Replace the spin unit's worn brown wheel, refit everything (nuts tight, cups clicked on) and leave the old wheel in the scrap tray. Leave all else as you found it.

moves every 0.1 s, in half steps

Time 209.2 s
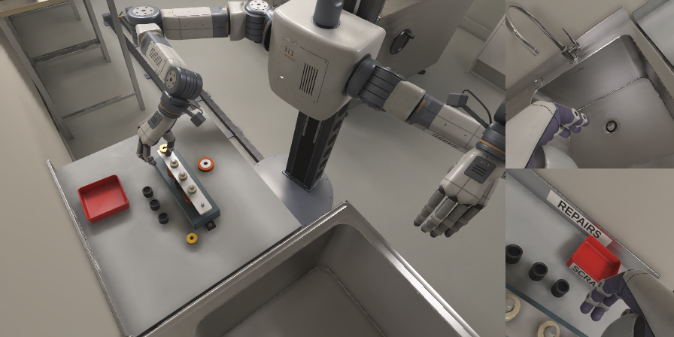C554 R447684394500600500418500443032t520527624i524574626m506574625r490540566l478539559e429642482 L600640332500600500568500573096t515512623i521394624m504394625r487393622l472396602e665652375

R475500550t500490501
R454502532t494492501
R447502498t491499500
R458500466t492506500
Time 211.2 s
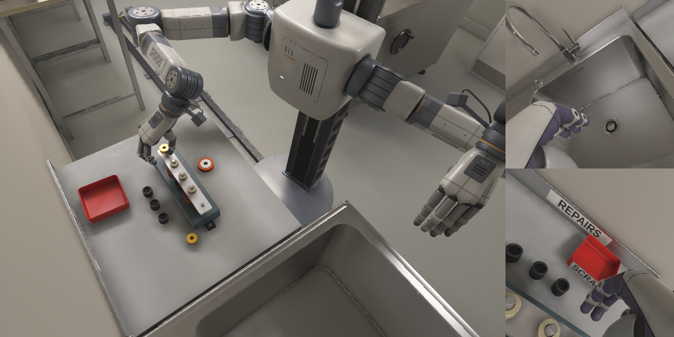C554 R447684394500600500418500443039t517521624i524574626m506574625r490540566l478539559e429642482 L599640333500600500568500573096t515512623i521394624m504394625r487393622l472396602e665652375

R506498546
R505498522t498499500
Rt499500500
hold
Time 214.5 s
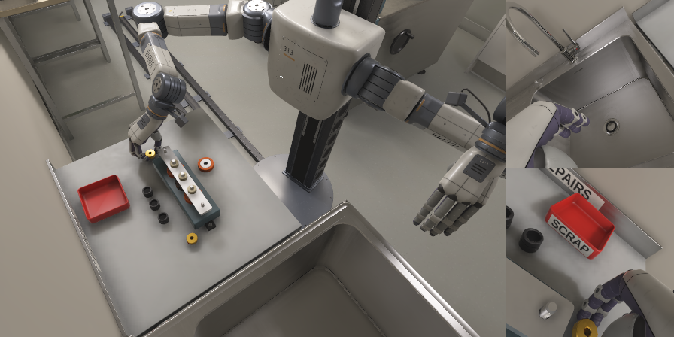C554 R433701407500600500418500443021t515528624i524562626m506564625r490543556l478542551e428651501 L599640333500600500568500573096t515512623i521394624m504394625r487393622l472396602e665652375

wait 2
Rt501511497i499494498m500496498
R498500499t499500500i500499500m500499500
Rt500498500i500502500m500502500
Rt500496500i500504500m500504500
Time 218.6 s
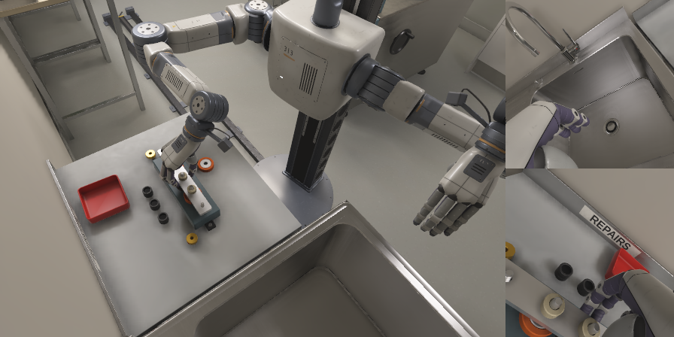C554 R463688377500600500418500443031t515525624i523570625m506570625r490540561l479539556e436643461 L599640333500600500568500573096t515512623i521394624m504394625r487393622l472396602e665653375

R498474499
R500468500r500501497l500500498
R499468502
R499468502
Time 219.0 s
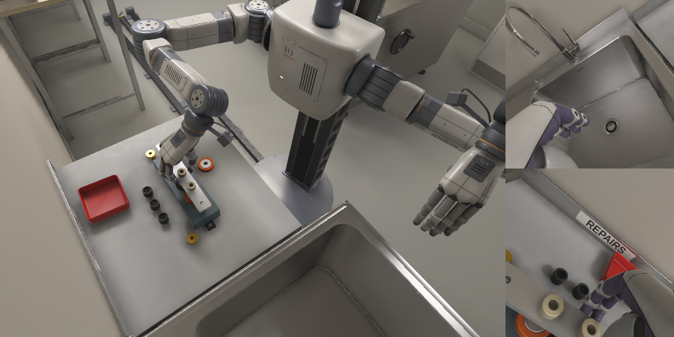C554 R463682377500600500418500443031t515524624i523570625m506570625r490540558l479540553e437640461 L599640333500600500568500573096t515512623i521394624m504394625r487393622l472396602e665653375

R489470494i499490497r499501498l500501498
R473470483
R450480467
R422498450t501525493i500496499r500502499l500501499
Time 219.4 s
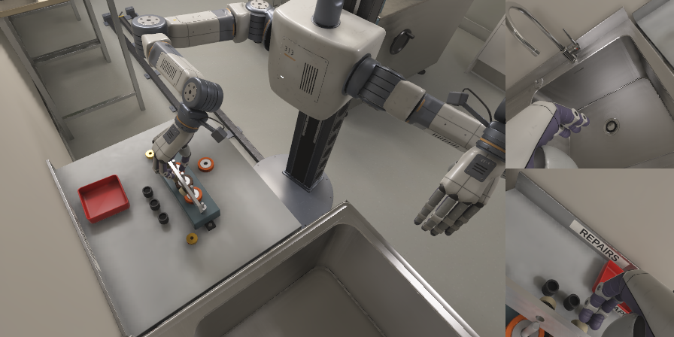C554 R458676374500600500418500443007t516539621i523561623m506561622r490541556l478541551e437637460 L600640333500600500568500573096t515512623i521394624m504394625r487393622l472396602e665653375

R422532447t500510497i500497500m500496499
R436554456t498488505i501503503m501501503r500499510l501498508
R468544476t498488506i501503502m501501503
Rt499491505i501500502m501500503
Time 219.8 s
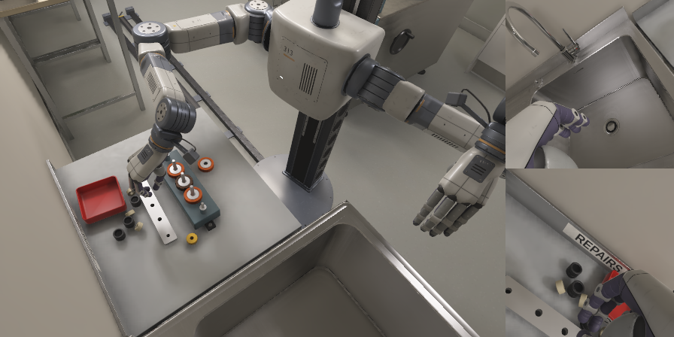C554 R445684365500600501418501443009t515537623i523562625m506560624r490541564l479539557e438641458 L599640333500600500568500573096t515512623i521394624m504394625r487393622l472396602e665653375

R500504500t500500502i500497501m500497501
Rt500504500i500496500m500495500
R500500500t500506500i500494500m500494500
Rt500505500i500494500m500495500
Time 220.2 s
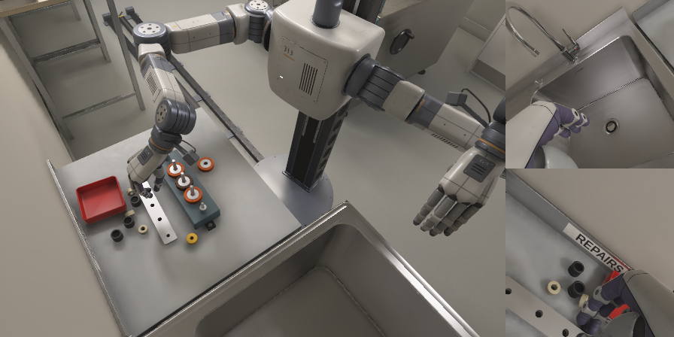C554 R445685365500600500418500443003t515538624i524558626m507555625r490541566l479539559e438641458 L599640333500600500568500573096t515512623i521394624m504394625r487393622l472396602e665653375

R500496500t500489500i500508500m500512500
R500492500t500475500i500522500m500525500
R502486501t500472500i500525500m500527500
R505478504i500518500m500518500
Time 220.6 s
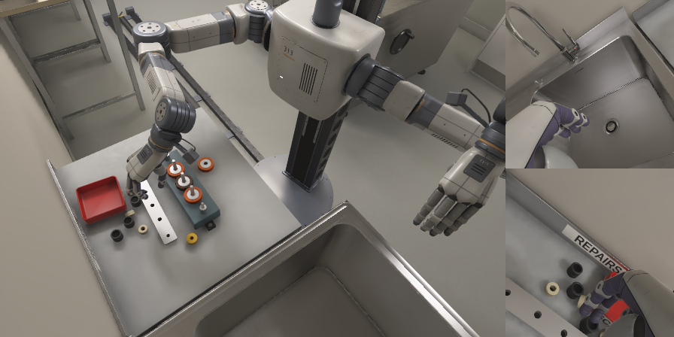C554 R445683365500600500418500443041t515519625i524575626m507576626r490541566l479539559e438640458 L599640333500600500568500573096t515512623i521394624m504394625r487393622l472396602e665653375

R509472505i500508499
R514470509
R520474514
R528480520
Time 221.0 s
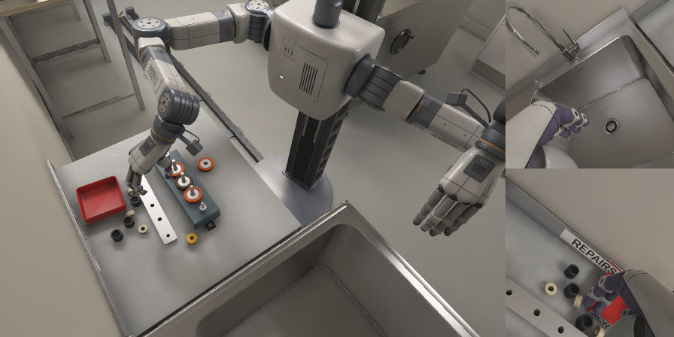C554 R448677367500600500418500443058t515510625i524583625m507583626r490541566l479539559e438638459 L599640333500600500568500573096t515512623i521394624m504394625r487393622l472396602e665653375

R535488523
R540496527
R541502528
R538510526
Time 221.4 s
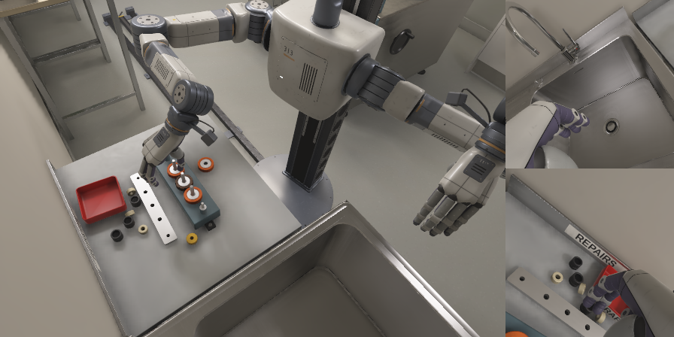C554 R456676372500600500418500443058t515510625i524583625m507583626r490541566l479539559e437636460 L599640333500600500568500573096t515512623i521394624m504394625r487393622l472396602e665653375

R532518521
R525526517
R520532514
R515538510
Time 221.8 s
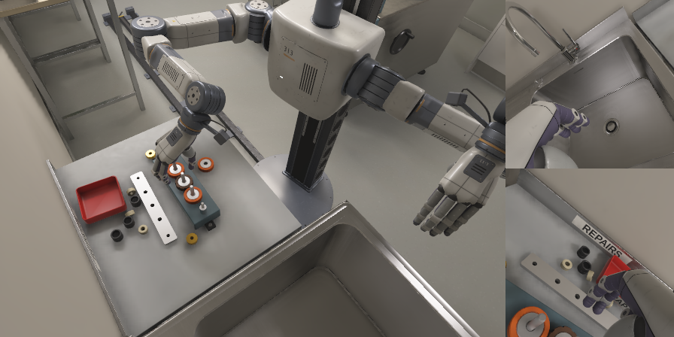C554 R462681376500600500418500443058t515510625i524583625m507583626r490541566l479539559e437639461 L599640333500600500568500573096t515512623i521394624m504394625r487393622l472396602e665653375

R511542506
R503540503
R502534501
R500526500
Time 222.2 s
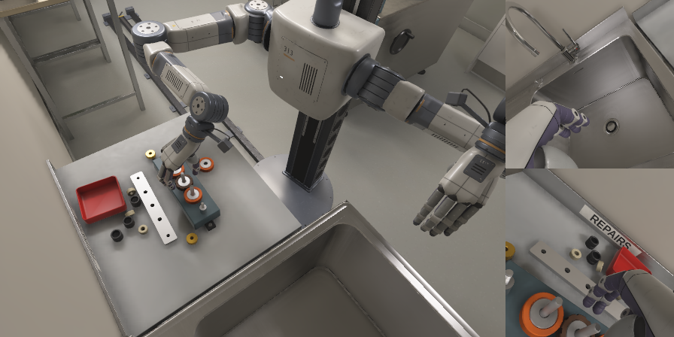C554 R463689377500600500418500443058t515510625i524583625m507583626r490541566l479539559e436643461 L599640333500600500568500573096t515512623i521394624m504394625r487393622l472396602e665653375

R500520500
R500514500
R500510500
hold
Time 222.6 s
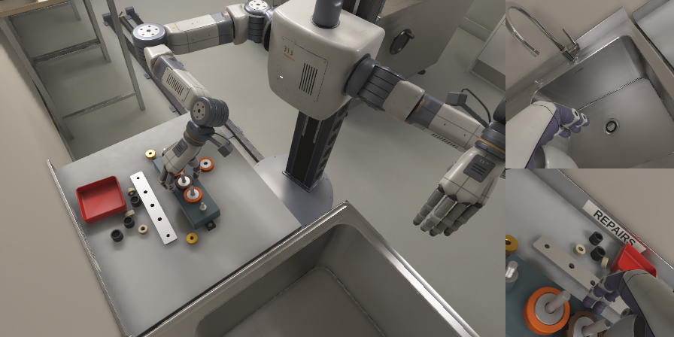C554 R463692377500600500418500443058t515510625i524583625m507583626r490541566l479539559e436644461 L599640333500600500568500573096t515512623i521394624m504394625r487393622l472396602e665653375

hold
hold
Rt500505500i500495500m500495500
hold
Rt500505500i500495500m500494500
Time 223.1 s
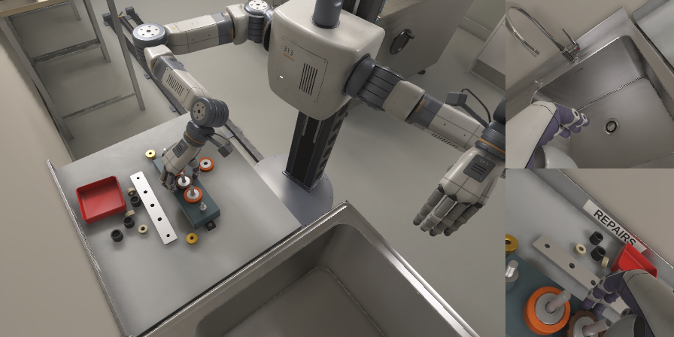C554 R463693377500600500418500443050t515514625i524579625m507579626r490541566l479539559e436644461 L599640333500600500568500573096t515512623i521394624m504394625r487393622l472396602e665653375

Rt500504499i500495500m500494499
Rt500504500i500495501m500494500
Rt500499500i500495500m500498500
Rt500502500i500499500
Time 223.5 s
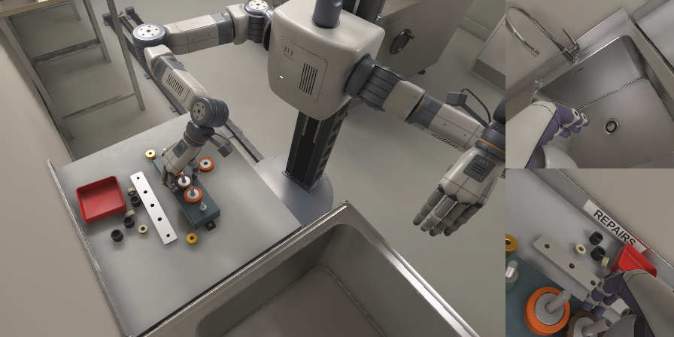C554 R463693377500600500418500443045t515515625i524575626m507575626r490541566l479539559e436644461 L599640333500600500568500573096t515512623i521394624m504394625r487393622l472396602e665653375

Rt501509499i499498499m499497499r500500499l500500499
Rt501515498i499496499m499494498r500500497l500500497
Rt501515498i499494499m500493498l501500497
Rt500515498i499492499m500492498r500500497
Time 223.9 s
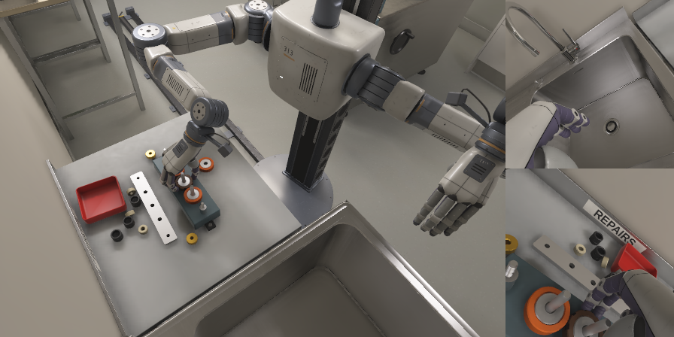C554 R463693377500600500418500443043t515517624i524575625m506575625r490541563l479539557e436644461 L599640333500600500568500573096t515512623i521394624m504394625r487393622l472396602e665653375

Rr500500497l501501497
R502494501
R502478501t501515497r500500497l500500498
R500462500r500501497l500500498
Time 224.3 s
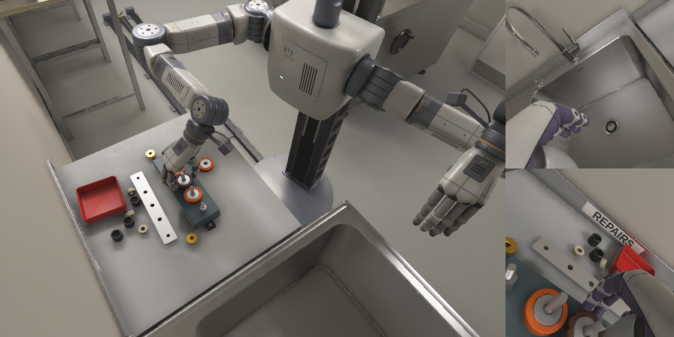C554 R463690377500600500418500443043t515517624i523575625m506575625r490541560l479540554e436643461 L599640333500600500568500573096t515512623i521394624m504394625r487393622l472396602e665653375

R500450500
R500442500
R498438499m500492498r500501498l500501499
R488438498500496500500
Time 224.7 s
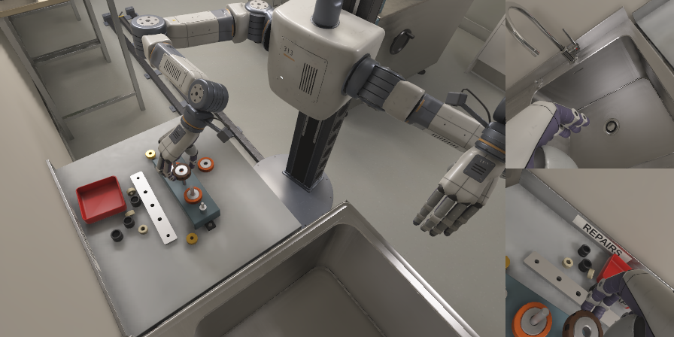C554 R463678377500600500418500443043t515517624i523575625m506575625r490542557l479540552e437637461 L599640333500600500568500573096t515512623i521394624m504394625r487393622l472396602e665653375

R473446496500490500500
R449460493500484500500t500515498r500501499l500501499
R424482490500476500500
R406502486500470500500
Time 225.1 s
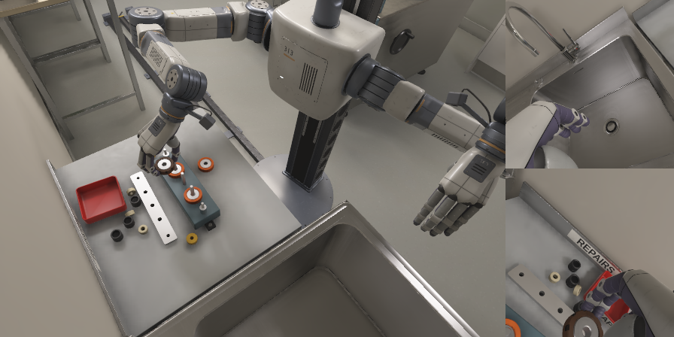C554 R453671376500600500425500434043t515517624i523575625m506575625r490543556l478541551e435634466 L599640333500600500568500573096t515512623i521394624m504394625r487393622l472396602e665653375

R397516484500468500500
R399520485498468499500
R399524485498466499500
R397528484499466502500
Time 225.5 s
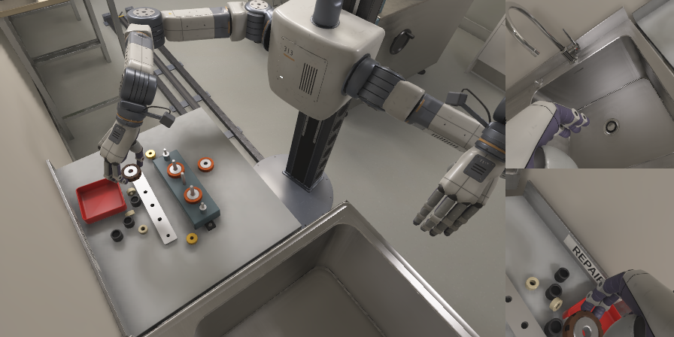C554 R429675372501600501445501416043t514517624i523575625m506575625r490543556l478542551e431639474 L599640333500600500568500573096t515512623i521394624m504394625r487393622l472396602e665653375

R399534485499468502500
R409542485499472502500
R425556488499476502500
R444562490499482502500
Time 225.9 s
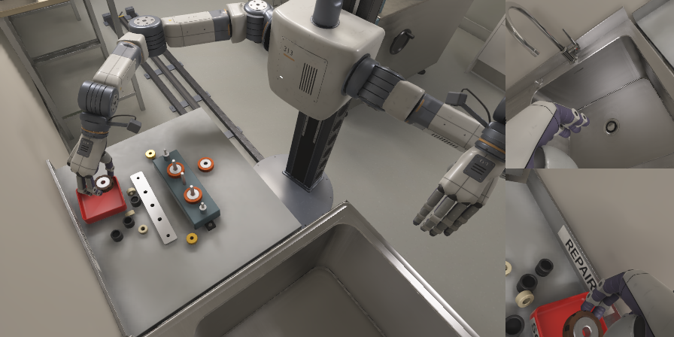C554 R413683369500600501461501408043t514517624i523575625m506575625r490543556l478542551e432645473 L599640333500600500568500573096t515512623i521394624m504394625r487393622l472396602e665653375

R468554495500490500500
R488538498
R498518499499498502500
hold
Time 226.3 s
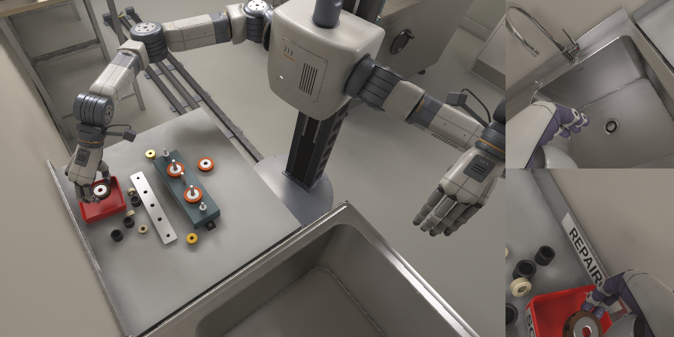C554 R409692368500600500466500406043t514517624i523575625m506575625r490543556l478542551e432649472 L599640333500600500568500573096t515512623i521394624m504394625r487393622l472396602e665653375

hold
hold
R494510498
R491520495
R494532495
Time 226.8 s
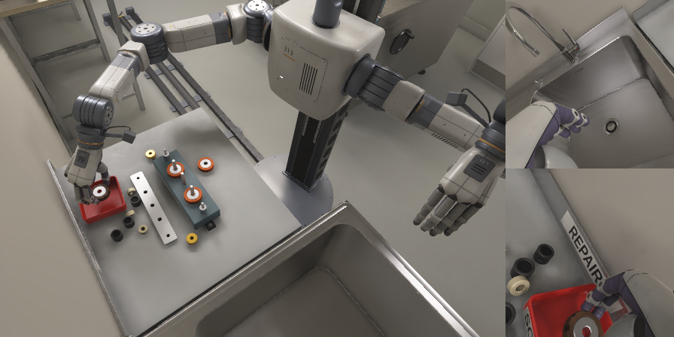C554 R408694368500600500466500406043t514517624i523575625m506575625r490543556l478542551e432650471 L599640333500600500568500573096t515512623i521394624m504394625r487393622l472396602e665653375

R497536497
R499530502
R500520500
hold
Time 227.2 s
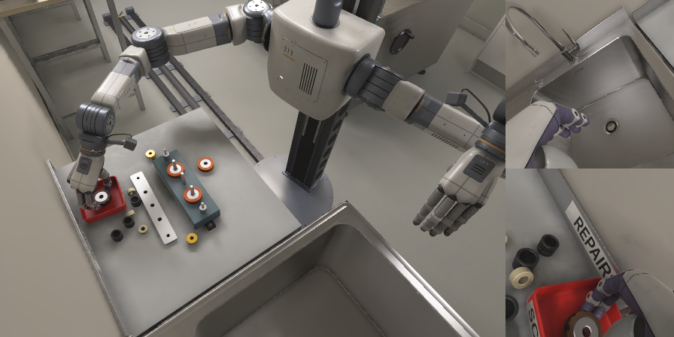C554 R407700368500600500466500406043t514517624i523575625m506575625r490543556l478542551e433653471 L599640333500600500568500573096t515512623i521394624m504394625r487393622l472396602e665653375

hold
R500500500
Rt502515498
hold
Rt501508499i500496499m500496499
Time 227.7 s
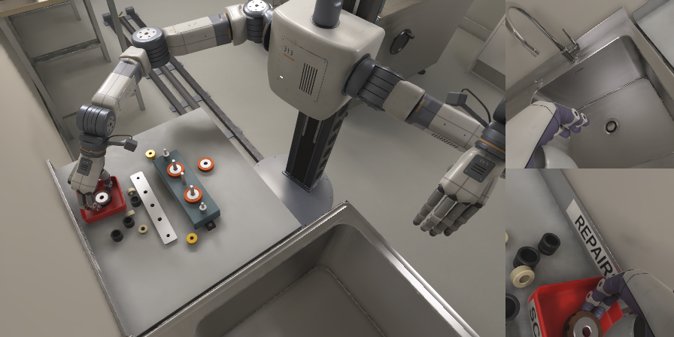C554 R407700367500600500466500406043t515517625i523575625m506575625r490543556l478542551e433653471 L599640333500600500568500573096t515512623i521394624m504394625r487393622l472396602e665653375

R500502500t499500500i500499500m500500501
Rt499498500i500502500m500502500
Rt500496500i500504500m500504500
R500496500t500492500i500510500m500510499r500499502l500499501
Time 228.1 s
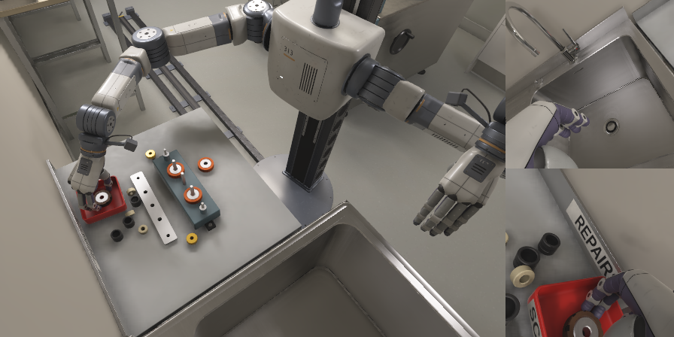C554 R407700367500600500466500406046t514515625i524576625m506576626r490543556l478542551e433653471 L599640333500600500568500573096t515512623i521394624m504394625r487393622l472396602e665653375

R500484500t501493500r500498504l501497503
R507462503500504500500t501496500i500505500l501498505
R518438509500512500500m500501500r500497504l500499503
R531430515500522500500r500499505l500500502
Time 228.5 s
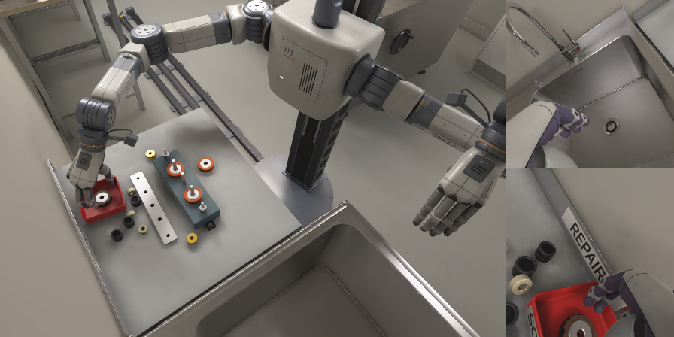C554 R408695368500600500464500407062t515508625i524585626m506586625r490541560l479539555e432649472 L599640333500600500568500573096t515512623i521394624m504394625r487393622l472396602e665653375

R546438522500530500500l500501503
R555456524500536500500r500501503
R557470525500538500500l500500503
R558480527501538498500r500500501
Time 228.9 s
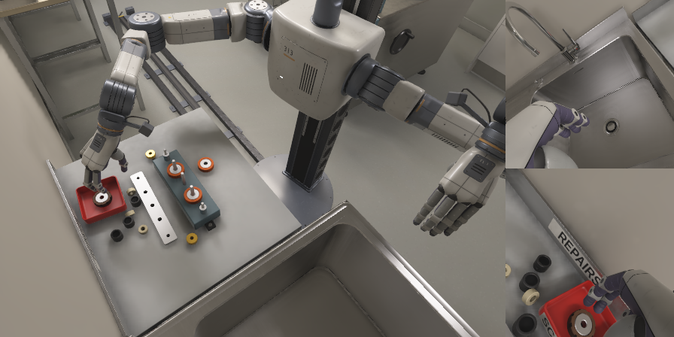C554 R419683373499600500441499419062t515508625i524585626m506585625r490540565l478540558e430643476 L599640333500600500568500573096t515512623i521394624m504394625r487393622l472396602e665653375

R558484527501538498500
R557486525501538498500
R557486525500538500500
R558488527501538498500
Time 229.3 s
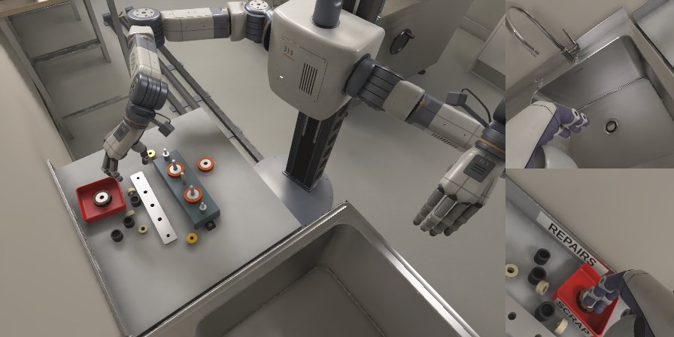C554 R431680379500600500421499439062t515508625i524585626m506585625r490540566l478539559e431640476 L599640333500600500568500573096t515512623i521394624m504394625r487393622l472396602e665653375

R558488527501538498500
R558488524501536498500
R558488524501536498500
R558486524501538498500
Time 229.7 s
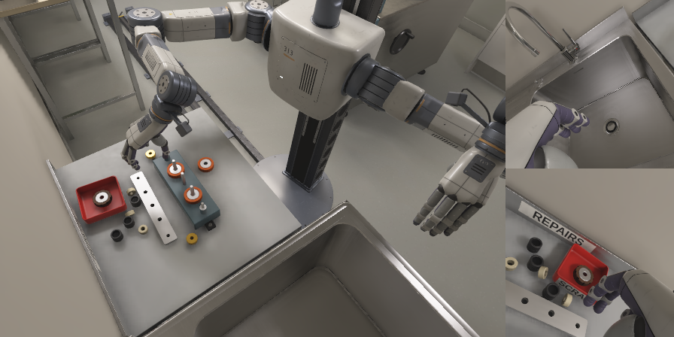C554 R443677385500600500408500462062t515508625i524585626m506585625r490540566l478539559e433638471 L599640333500600500568500573096t515512623i521394624m504394625r487393622l472396602e665653375

R558486527501538498500e516464467
R558486527500538500500e521444468
R558486527500538500500e524442468
R558488527501538498500e529444464
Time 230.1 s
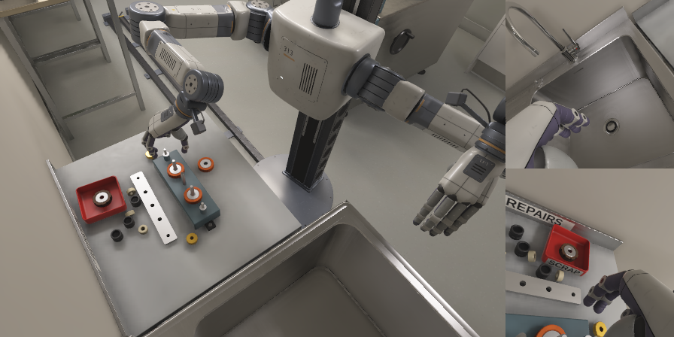C554 R456674391499600499401499489062t515508625i524585626m506585625r490540566l478539559e436629464 L599640333500600500568500573096t515512623i521394624m504394625r487393622l472396602e665653375

R557490525501538498500e532440467
R557496525501536498500e536440468
R557502525501536498500e536448468
R557520525501536498500e538456466
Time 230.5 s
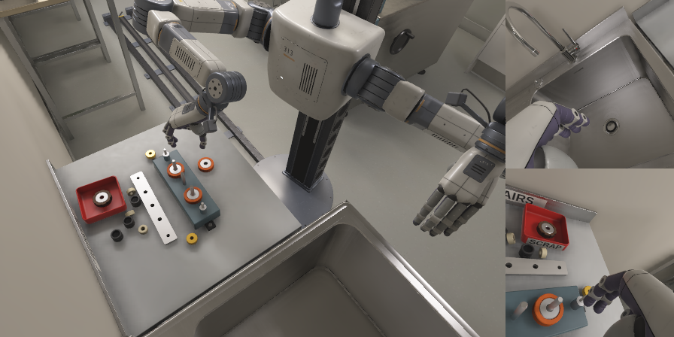C554 R467673396500600499401500516062t515508625i524585626m506585625r490540566l478539559e443617458 L599640333500600500568500573096t515512623i521394624m504394625r487393622l472396602e665653375

R552546522501534498500e537466463
R539572516501526498500e533480465
R521592509501514498500e519510467
R506588505500506500500
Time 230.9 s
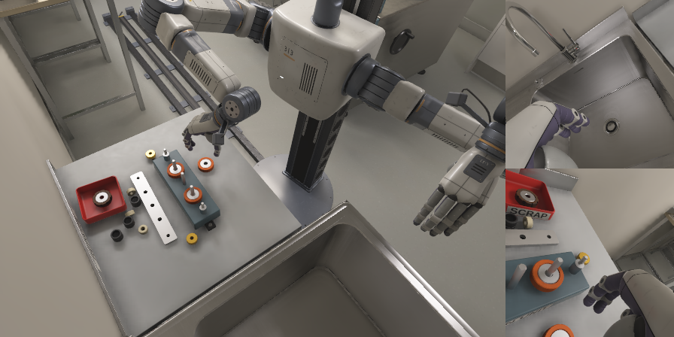C554 R476687400500600500406500534062t515508625i524585626m506585625r490540566l478539559e450613450 L599640333500600500568500573096t515512623i521394624m504394625r487393622l472396602e665653375

R502570501
R500542500
R500518500
hold
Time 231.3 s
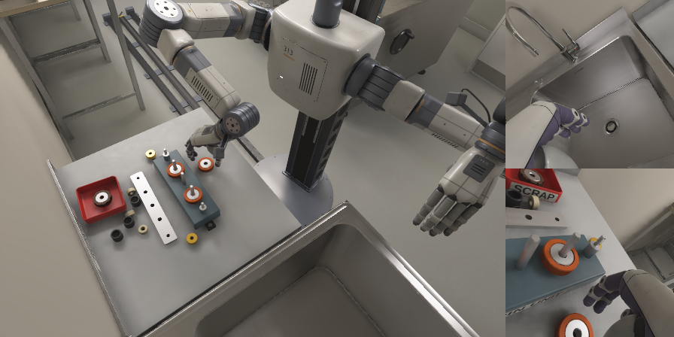C554 R476697400500600500406500535062t515508625i524585626m506585625r490540566l478539559e450619448 L599640333500600500568500573096t515512623i521394624m504394625r487393622l472396602e665652375

hold
hold
R501508498t500504500i500495500m500495500
R501516496
R500522497t500504500i500495500m500495500
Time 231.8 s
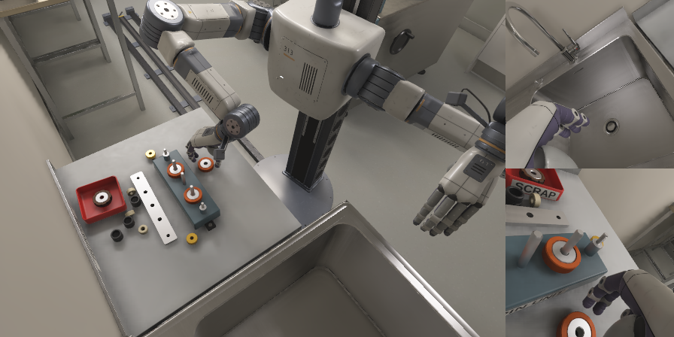C554 R476699400500600500406500535056t515511625i524581626m506582625r490540566l478539559e450620447 L599640333500600500568500573096t515512623i521394624m504394625r487393622l472396602e665652375

R501520498t500504500i500495500m500495500
R500512500t500504500i500495500m500495500
Rt500504500i500495500m500495500
Rt500504500i500500499m500495500
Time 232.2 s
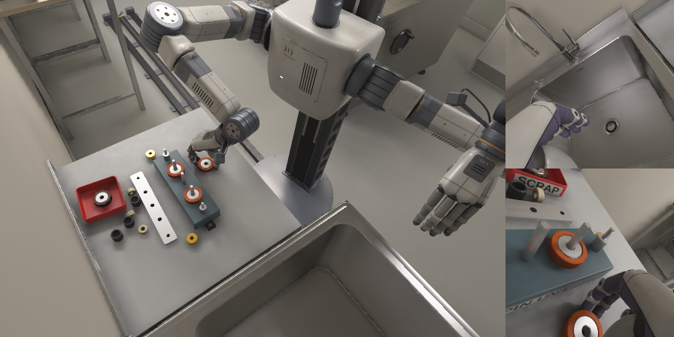C554 R476701400500600500406500535046t515515625i524576626m506575625r490540566l478539559e450621446 L599640333500600500568500573096t515512623i521394624m504394625r487393622l472396602e665652375

Rt499500500i500501500m500495500
Rt500505499i500497499m500498499
Rt500511498i500494499m500496498r500501498l501500498
Rt501516497i499492499m500495498r500500497
R500498500t501514498m500494499l501501497
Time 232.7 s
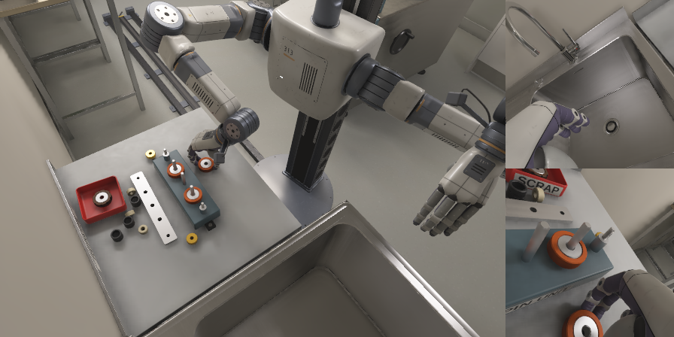C554 R476701400500600500406500535043t515517624i524575625m506575625r490540563l479539557e450621446 L599640333500600500568500573096t515512623i521394624m504394625r487393622l472396602e665652375

R500488500t501514498i499492499m500492498r500500497
R500472500r500500497l500500498
R498446496500494500500l500500498
R495424491500488500500m500493498r500500497l500500498
